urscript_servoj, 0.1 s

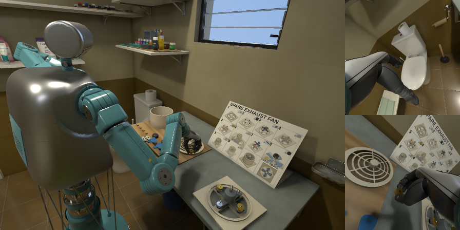R joints 13 45 -10 124 19 -91 53, 450 -359 78, 0 0 -100, 89 -45 0, 16, tips 15 31 124, 25 63 126, 6 62 125. L joints 28 112 -45 136 45 -48 86, 365 446 157, 0 0 -100, -91 -42 0, 96, tips 15 12 123, 21 -106 124, 4 -106 125. Torso joints 316. Base. Camera -194 -767 627, 69 59 -42, 66 -75 4
servoj([0.2326, 0.7889, -0.1792, 2.1669, 0.3360, -1.5921, 0.9281]) # right
rq_move(212) # right
set_thumb([0.015, 0.031, 0.124]) # right
set_index([0.025, 0.063, 0.126]) # right
set_middle([0.006, 0.062, 0.125]) # right
servoj([0.4895, 1.9533, -0.7816, 2.3759, 0.7941, -0.8417, 1.4956]) # left
rq_move(0) # left
set_thumb([0.015, 0.012, 0.123]) # left
set_index([0.021, -0.106, 0.124]) # left
set_middle([0.004, -0.106, 0.125]) # left
set_torso([0.316])
set_base([0.000, 0.000, 0.0000])

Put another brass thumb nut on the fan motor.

servoj([0.1289, 0.8494, -0.0259, 2.1056, 0.3642, -1.5574, 0.9778]) # right
rq_move(252) # right
set_thumb([0.017, 0.044, 0.121]) # right
set_index([0.023, 0.054, 0.123]) # right
set_middle([0.006, 0.058, 0.123]) # right
servoj([0.4867, 1.9469, -0.7816, 2.3736, 0.7892, -0.8461, 1.4961]) # left
set_torso([0.317])
